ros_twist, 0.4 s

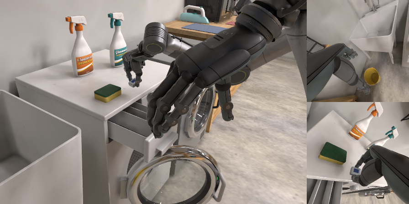R 739 -541 913, -7 -19 -98, 43 -89 14, 15, tips 18 29 148, 21 71 150, 8 53 75, -12 51 66, -26 50 60. L 709 -13 1074, 0 0 -100, -100 0 0, 114, tips 18 13 147, 25 -124 148, 5 -124 149, -15 -125 145, -33 -123 122. Camera 859 302 1291, -21 -85 -49, -98 21 4

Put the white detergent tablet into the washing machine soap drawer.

right_twist: {linear: {x: 0.030, y: 0.212, z: -0.050}, angular: {x: -0.08, y: 0.11, z: 0.42}}
right_gripper: {position: 0.000}
right_thumb: {thumb_x: 0.001, thumb_y: -0.026, thumb_z: 0.008}
right_index: {index_x: -0.008, index_y: 0.023, index_z: 0.010}
right_middle: {middle_x: 0.000, middle_y: 0.000, middle_z: 0.000}
right_ring: {ring_x: 0.000, ring_y: 0.000, ring_z: 0.000}
right_little: {little_x: 0.000, little_y: 0.000, little_z: 0.000}
left_twist: {linear: {x: 0.000, y: 0.000, z: 0.000}, angular: {x: 0.00, y: 0.00, z: 0.00}}
left_gripper: {position: 0.114}
left_thumb: {thumb_x: 0.000, thumb_y: 0.000, thumb_z: 0.000}
left_index: {index_x: 0.000, index_y: 0.000, index_z: 0.000}
left_middle: {middle_x: 0.000, middle_y: 0.000, middle_z: 0.000}
left_ring: {ring_x: 0.000, ring_y: 0.000, ring_z: 0.000}
left_little: {little_x: 0.000, little_y: 0.000, little_z: 0.000}
